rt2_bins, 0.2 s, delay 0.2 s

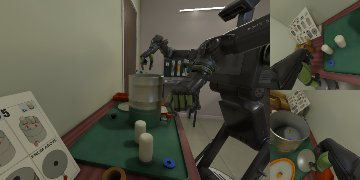R 441 -303 317, 0 -1 -100, 98 18 0, 27, tips 15 18 124, 15 76 125, 7 44 74, -10 40 66, -21 39 59. L 510 202 194, -6 13 -99, -100 -4 5, 34, tips 15 -13 110, 15 -81 110, 6 -43 74, -10 -40 66, -22 -39 59. Base. Camera 766 503 359, -28 -93 -23, -96 28 1

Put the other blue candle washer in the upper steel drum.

0 128 128 128 128 128 128 184 128 128 128 128 128 128 128 128 128 128 128 128 128 128 128 136 127 92 132 126 146 165 128 128 128 128 128 128 128 128 128 128 128 128 128 128 128 128 128 128
